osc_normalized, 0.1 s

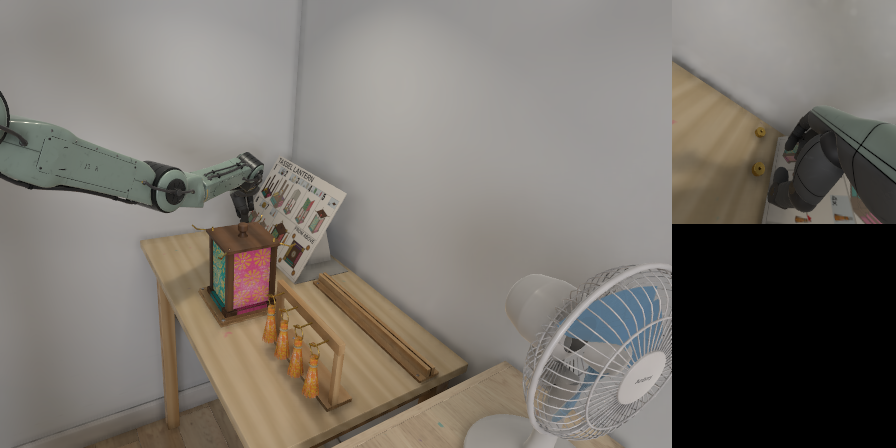R 588 624 76, 14 4 -99, -2 100 4, 18, tips 22 30 129, 23 83 130, 8 52 90, -14 48 80. Base. Camera 340 -715 660, 37 84 -39, 93 -36 10

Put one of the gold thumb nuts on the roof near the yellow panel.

[0.000, 0.000, -0.055, 0.000, 0.000, 0.000, 0.69, 0.000, 0.000, 0.000, 0.000, 0.000, 0.000, 0.000, 0.000, 0.000, 0.000, 0.000, 0.000, 0.000, 0.000, 0.000]
